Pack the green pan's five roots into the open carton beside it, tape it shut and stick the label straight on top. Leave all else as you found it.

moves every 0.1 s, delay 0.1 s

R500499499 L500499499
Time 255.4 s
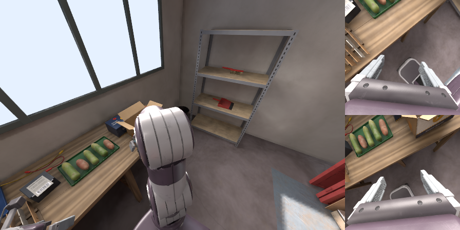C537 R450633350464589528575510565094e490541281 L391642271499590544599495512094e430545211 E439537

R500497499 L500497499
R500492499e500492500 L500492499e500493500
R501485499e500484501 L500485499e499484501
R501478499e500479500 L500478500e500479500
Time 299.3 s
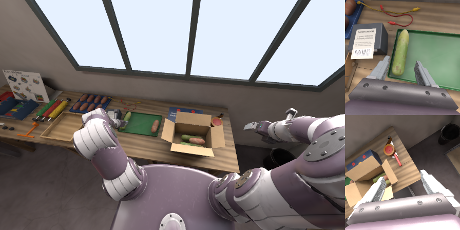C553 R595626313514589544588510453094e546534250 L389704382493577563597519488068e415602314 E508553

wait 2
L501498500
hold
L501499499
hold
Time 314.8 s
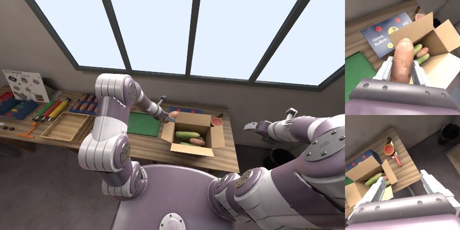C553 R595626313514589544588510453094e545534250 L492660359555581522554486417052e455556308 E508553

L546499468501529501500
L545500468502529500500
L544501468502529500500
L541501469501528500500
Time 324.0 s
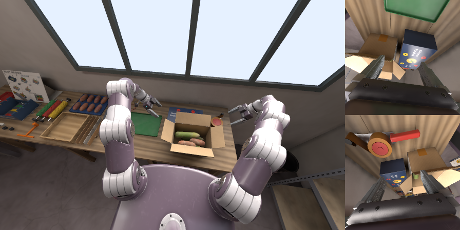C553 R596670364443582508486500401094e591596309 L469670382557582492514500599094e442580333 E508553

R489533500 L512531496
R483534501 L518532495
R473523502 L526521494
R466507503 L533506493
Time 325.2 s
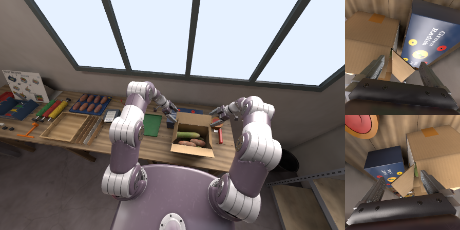C553 R563679368443582507486499401093e575590313 L503678376556582491514501599093e461582332 E508553

R477514500499500501500 L520514494499499500500
R484516499499500501492 L513517495498499500492
R489514497500500500500 L508514494501500499500
R493508496504501500497 L505508493504500499490
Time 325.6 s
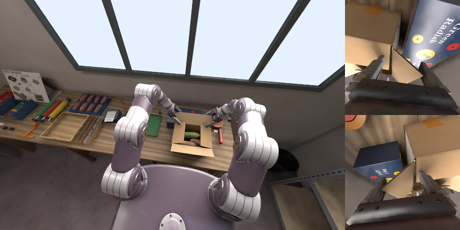C553 R555685369443582506487498401086e570593315 L510684374556582490514502599087e467585334 E508553

R495503495508501500500 L502503493508500499500
R498498495511501499500 L501501492510500498495
R499495495512500498500 L501499491511500498500
R500495495512500498495 L501499491511500498495
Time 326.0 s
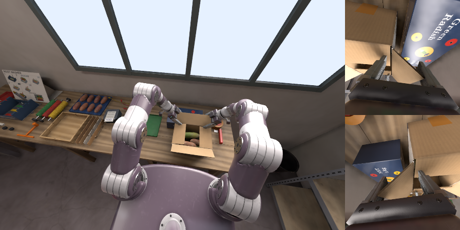C553 R554686367444582516486510401082e569590312 L511683373558581501513489599082e467583331 E508553

R500495495513500499500 L500499491512500498500
R499496495514500499497 L500500491513500499495
R499495494514500499500 L500499491513501499500
R499496494514500498490 L500500490513501499489
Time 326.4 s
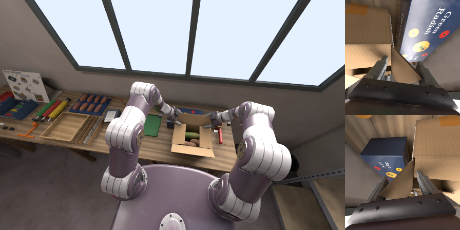C553 R554683366446578531487529405075e568585306 L511681372560578517512470595076e467578327 E508553

R500497493513500498500 L499501489513501498500
R500500491513500498490 L499503488512500499490
R500500490513500499500 L499504488512500499500
R499501491513500499493 L499505489512500499491
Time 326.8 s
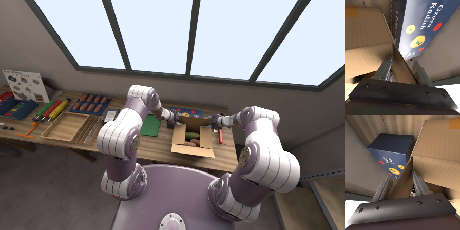C553 R554682364449572546488547413054e567583300 L511680369562572531511452587056e466577321 E508553

R499501491513500498500 L498504489512501498500
R499501492513500498488 L498503490512501498488
R499502491513500498500 L498505489512500499500
R499502492513500498488 L498505490513500499487
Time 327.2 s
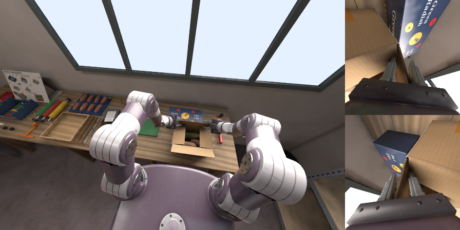C553 R553682361451563559489563423034e566585294 L510680366564563543510437577035e466580316 E508553

R498504491512500499500e502510494 L498506489512500499500
R498506491511500499500e504511498 L497509489510500499500
R498507492508500499500 L497511490507500499500
hold
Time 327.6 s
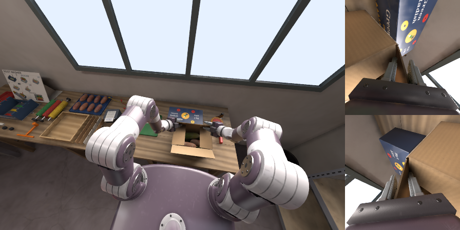C553 R553681358452556567491573432031e567587291 L510679364565555552509426567031e466582312 E508553

R498506494
hold
hold
hold
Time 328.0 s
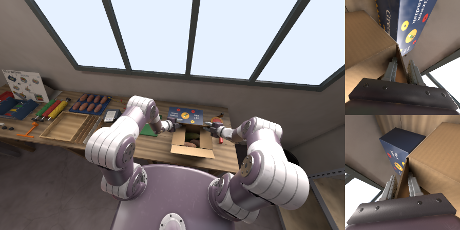C553 R553681358452556567492574433030e567587291 L510680364565555553509426566030e466582312 E508553

R498505496503500501490
R498504497 L498507494
hold
R499499500502501500500
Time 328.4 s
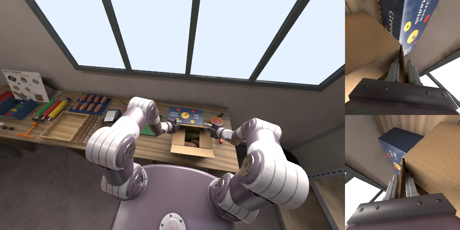C553 R552682357451555568491575434019e567588291 L510681363565554554509425565021e466584312 E508553

R499499500502500500511
R499496497
hold
hold
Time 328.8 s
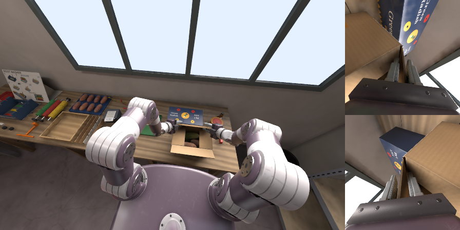C553 R552682357452554569491576435030e567588290 L510681363565554554509424565021e466584312 E508553

hold
R499499499 L499499499500500500500
hold
hold
hold
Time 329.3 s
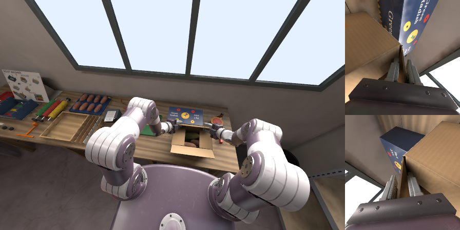C553 R552682356452553569491576435030e567588290 L510681363565554554509425565022e466584312 E508553

hold
R499493491
R498485482499499500500
R497476473498499500500
R495469468496499501497
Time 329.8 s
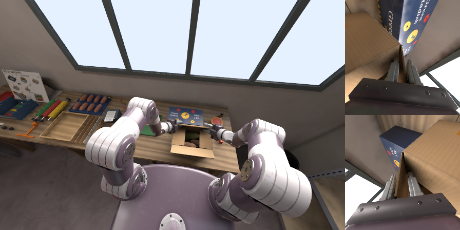C553 R552679353452554569491575435030e566585287 L510681363565554554509425565022e466584312 E508553

R496467474491499502500
R497469485485499502496
R500476500479499503500
R501484512475499504500
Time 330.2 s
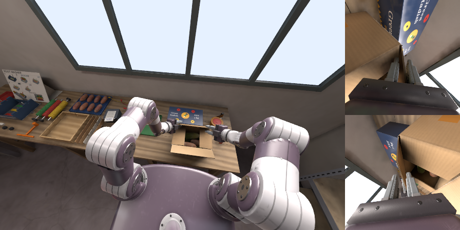C553 R551666343451562561490566426023e563569279 L510681363565554554509425565022e466584313 E508553

R503497522474500504500
R504509525474500503500
R504515519479500502500 L500501499
R502517511484500502500 L500500498500500500508
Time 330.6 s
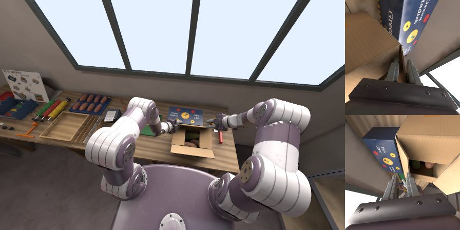C553 R551665351446577535488534407023e565565292 L510681363565554554509425565022e466584312 E508553

R500518503489500501500 L498496491
R500518498492501501500 L497491480500500499503
R499512496495501501500 L496481472499500499500
R499506496 L496471467497500500507
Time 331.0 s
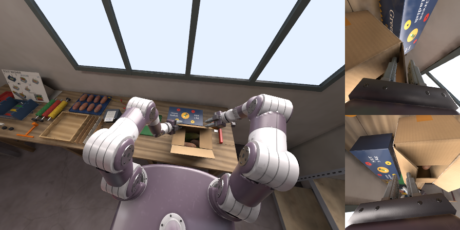C553 R552672353445581520488515402023e567571301 L509679359565554554508425565032e466582309 E508553

R499509494498500500500 L495468462493500501500
R498515490495500500500 L496471458488500501514
R499520490495500500500 L497481458481500502500
R499521492496500500500 L498492460475501503515
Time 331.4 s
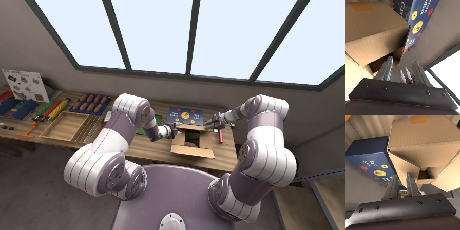C553 R552676352444582515488509401023e568574304 L508667343564560549509432573053e464566298 E508553

R499519495498501500500 L498496461472501503500
R500516498 L498497461472501503514
R500510499500500500497 L498497460472500503500
R500504500501500500500e503499506 L498499461472500503508e503490506
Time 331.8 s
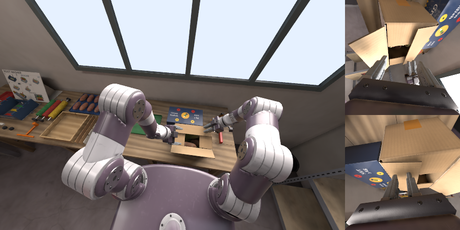C553 R551683349444582511488505401024e569579307 L507665326561576522511464593082e464555295 E508553

L498510466477501503500
L498522475484501502500
L499528488
L500525500499500500500
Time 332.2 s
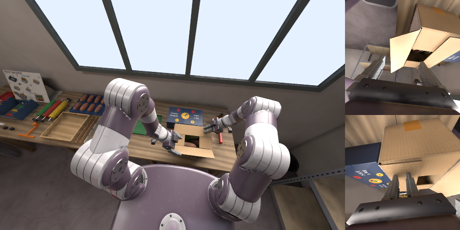C553 R551685349443582511488504401022e570580309 L506670312557582496512496599090e466556300 E508553

L500510510
L501492517
L502484521499500500500
L503484524
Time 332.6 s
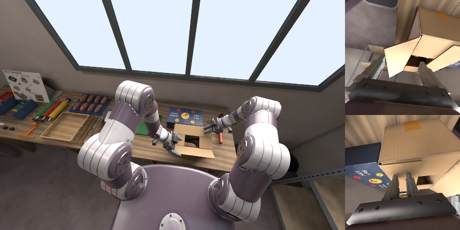C553 R551685349443582511488504401022e570579308 L506675316557582495512497599090e467560305 E508553

L504487529
L504490532500500500497
L503494533
L503500532500499500500
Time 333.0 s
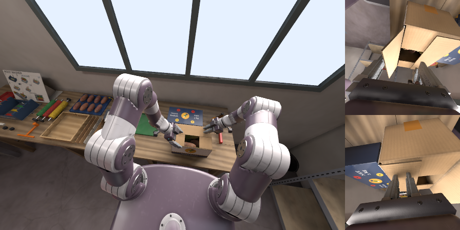C553 R551685349443582511488505401022e570579308 L508669326557582493513500599090e467557309 E508553

L504507529500499500487
L504514527501499500472
L503521521
L502524515501499500492
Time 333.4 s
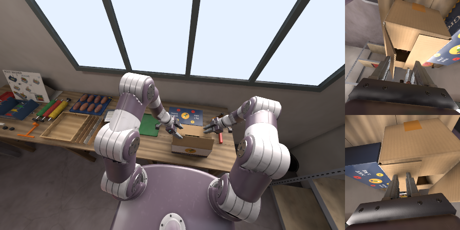C553 R552685349443582511488505401022e570579308 L509672339557582492513501599061e468562316 E508553

L500524508
L500521503501500500494
L499519499
L499516498
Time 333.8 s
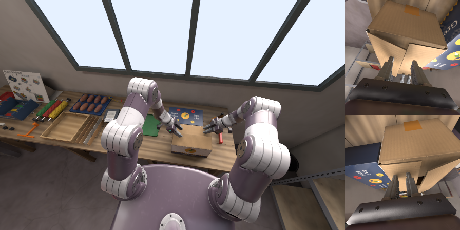C553 R551685349443582511488504401022e570579308 L510681343557582492513501599047e469571322 E508553

L499511497
hold
hold
hold
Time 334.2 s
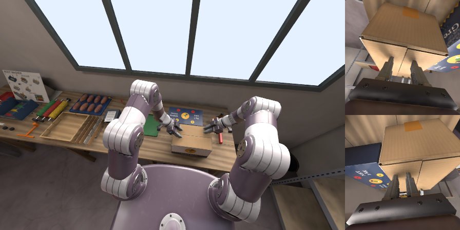C553 R551686349444582511488505401021e570580308 L510685343558581493513500599046e469574323 E508553

R499489499
R499478499
R499472499
R500470499
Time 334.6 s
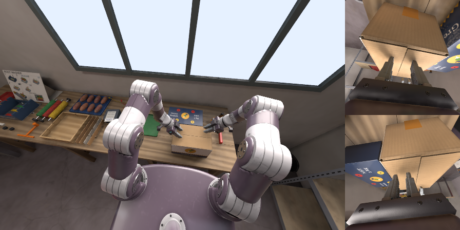C553 R551681349444582512487505401021e569576306 L510685343558581493513500599046e469573323 E508553

R503468499
R509468499500499499503
R520471501502495496500
R529478503505490493505
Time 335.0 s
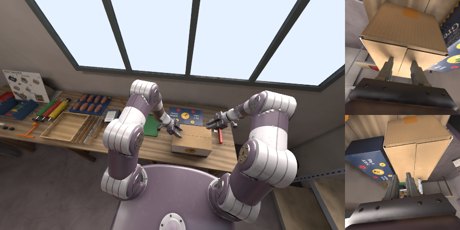C553 R554668349444582512488506401024e568567301 L510685343558581493513500599046e469574324 E508553

R532496508509485489500
R530514512511481486505
R529522514512480484500
R528523514513480483505
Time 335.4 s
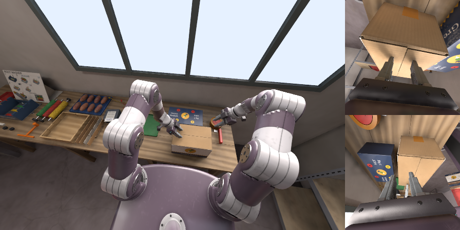C553 R566666352454588511510518402034e570566301 L510685343558582493513500599046e469573324 E508553

R529523514513479483500
R529523514513479483505
R529522515514479483500
R529522515514479483504
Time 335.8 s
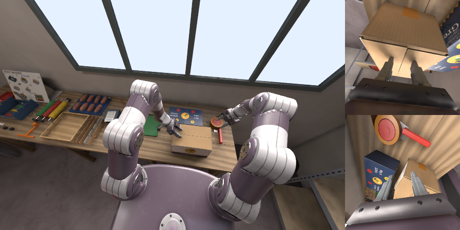C553 R579675358472594517543528414044e573572304 L510685343558582493513500599046e469573323 E508553

R529521516513479483500
R528521516513480483505
R528521516514480483500
R528521515514479482505
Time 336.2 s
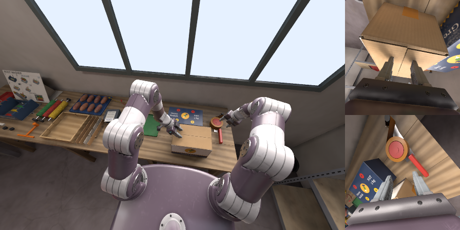C553 R591684365487595529573529438053e575579306 L510685343557582493513500599046e469573323 E508553

R527521515513480483500
R527520516513480483505 Le502502504
R527520516513480483500
R526519515513480483500
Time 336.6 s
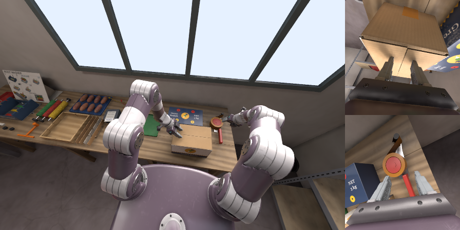C553 R603693372499590544593517468063e579591305 L510685343557582493513500599046e469573324 E508553

R521515512511484486500
R514510508508488490500
R507505504505494495500
R502502501502498498503
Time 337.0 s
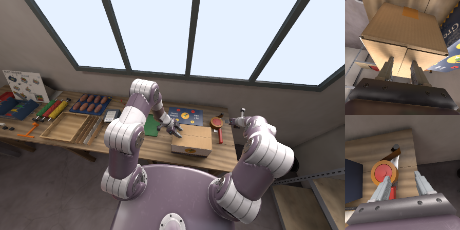C553 R612700377503582557600502493063e581606301 L509685343557582493513500599046e469573324 E508553

hold
hold
hold
hold
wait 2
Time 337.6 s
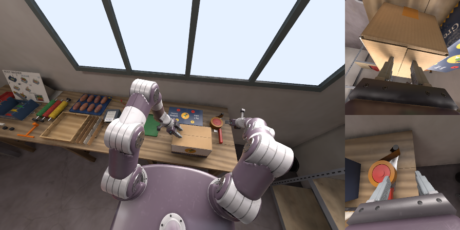C553 R613700378503581558600500494066e581608301 L510685343557582493513500599046e469573324 E508553

R498499500
hold
R499499500
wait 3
L500503497 B500501500
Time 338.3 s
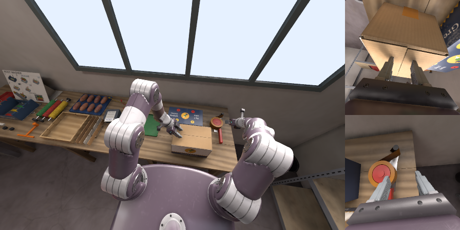C553 R613701378503581558600500494066e581608301 L510685343557582493513500599046e469573324 E508553

L501503498 B499502499
L502503499 B498504498
L503503499500499500500 B497505497
L504503500 B497506497
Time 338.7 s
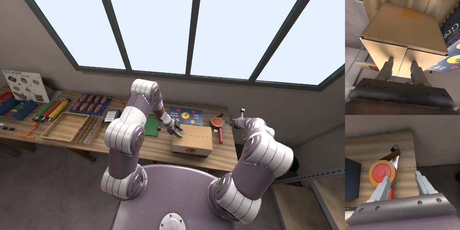C553 R613701378503581558600500494066e581608301 L510685344557582493512500599047e469573324 E508553

L505503500 B496507496
L506503501 B495509496
L507504502500499501500 B494511495
L508504502 B494512494
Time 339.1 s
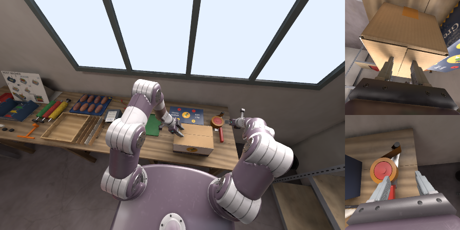C553 R613701378503581558600500494066e582608301 L513685345558582494511500599047e471573324 E508553

L508503502500499500500 B494512494
L509503502500499500500 B494513494
L509504503 B493514493
L509504504500499500500 B492514493
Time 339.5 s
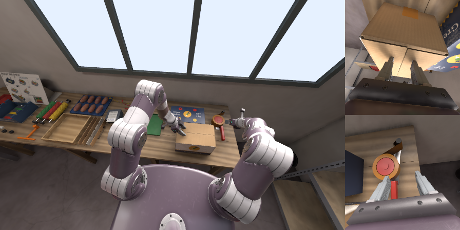C553 R613701378503581558600500494066e582608301 L517685347557582495509499600047e474574324 E508553

L509504504500498500500 B492514493
L510504504 B493515493
L510504504500499501500 B493515492
L510504504500499501500 B492515492
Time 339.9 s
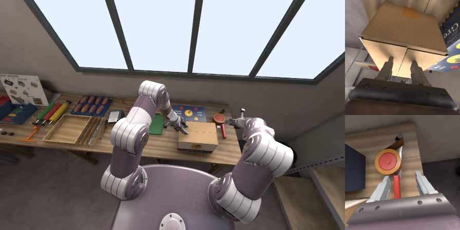C553 R613700378503581558600500494066e582608302 L521685351558581496507499600047e476575325 E508553

L510504504 B492515493
L510504504500499500500 B493515493
L509504503500499500500 B493514493
L508504503500499500500 B493513493
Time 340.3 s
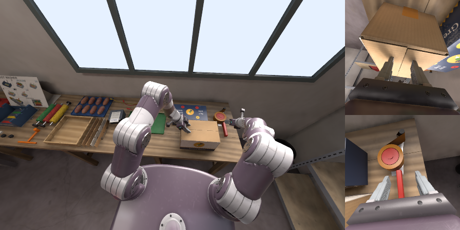C553 R613700378503581558600500494066e582608302 L525685353558582498505499600047e479577325 E508553

L508504503500499501500 B493512494
L508504502500499501500 B494511495
L507504502 B495511495
L506504501500499500500 B495510495
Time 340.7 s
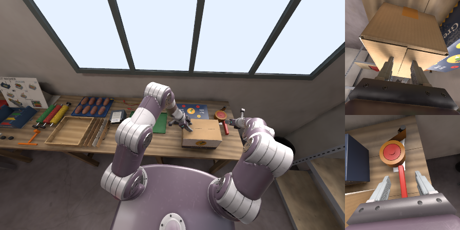C553 R613700378503581558600500494066e582608301 L529685356558582499503499600047e481578325 E508553

L505504501 B495508496
L504504500 B496506497
L503504499 B497505497
L503504498499500501500 B498504498
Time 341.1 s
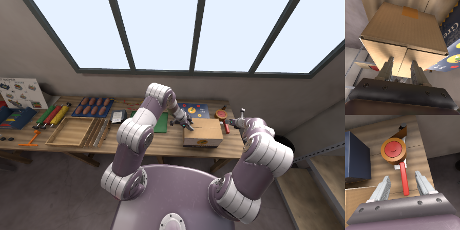C553 R613700378503581558600500494066e582608301 L531685358558581500502499600047e482579325 E508553

B499503499
hold
hold
hold
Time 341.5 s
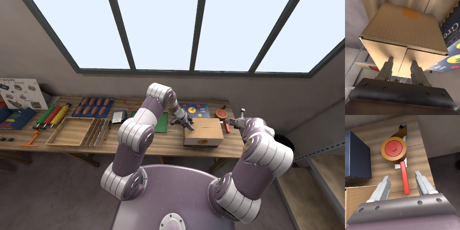C553 R613701378503581558600500494066e581608301 L532685358558582499502499600047e482579325 E508553

R500507503500500500497 L499501499500500500500
R500517509
R501527514500500500496 L500502499
R501532517501501500495
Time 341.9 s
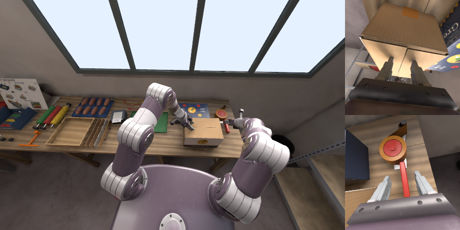C553 R614705381503581558600500495059e582612303 L531684358558582499502499600047e481579326 E508553

R501530517
R501525515
R501521513500500499500
R500519513
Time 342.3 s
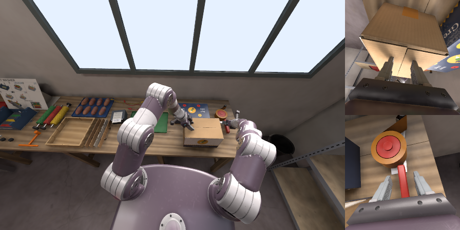C553 R614718388503581558600501494058e583625308 L532685358558582499502500600047e481579325 E508553

R500516512
R500514510501500500460
R500508506501500500460
R500502501501501499460
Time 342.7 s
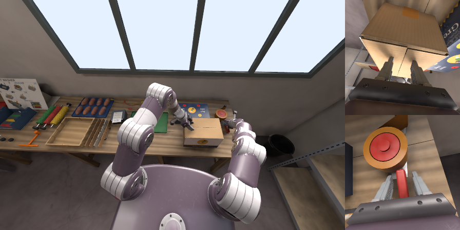C553 R615725392503581558600501494036e584635311 L532685358558582499502500600047e482579325 E508553

R500499499500501499474
hold
hold
hold
